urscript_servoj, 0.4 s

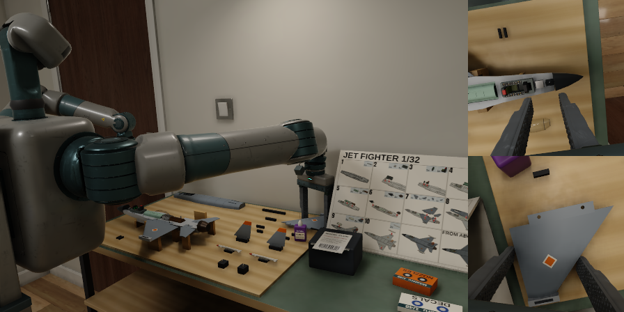R joints 91 29 -108 50 -78 77 -138, 785 -332 824, 0 0 -100, 36 93 0, 95. L joints 119 50 -124 121 -80 71 64, 514 275 927, 0 0 -100, 1 100 0, 40. Torso joints 647. Base. Camera -350 -816 1315, 80 57 -20, 57 -82 -6
servoj([1.5830, 0.4989, -1.8891, 0.8788, -1.3578, 1.3359, -2.4156]) # right
rq_move(65) # right
servoj([2.0752, 0.8675, -2.1658, 2.1124, -1.3915, 1.2447, 1.1084]) # left
rq_move(175) # left
set_torso([0.647])
set_base([0.000, 0.000, 0.0000])

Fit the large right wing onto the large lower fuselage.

servoj([1.5945, 0.5018, -1.8876, 0.8886, -1.3567, 1.3467, -2.4095]) # right
rq_move(71) # right
set_base([0.000, 0.000, 0.0005])
